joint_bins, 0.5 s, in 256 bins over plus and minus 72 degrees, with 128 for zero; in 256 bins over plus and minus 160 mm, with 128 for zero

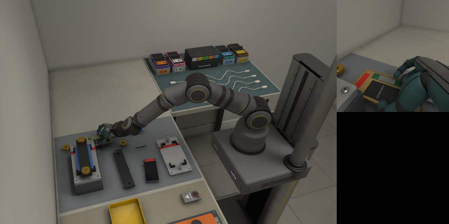R joints 18 58 -2 79 80 -22 -4, 642 -261 31, 64 1 -77, 2 -100 0, 33, tips 13 8 96, 14 70 96, 5 38 53. Torso joints 558. Base. Camera 691 717 988, -27 -72 -64, -95 32 4

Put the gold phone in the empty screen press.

127 122 134 127 154 112 111 57 129 128 128 128 128 128 128 128 128 128 128 128 128
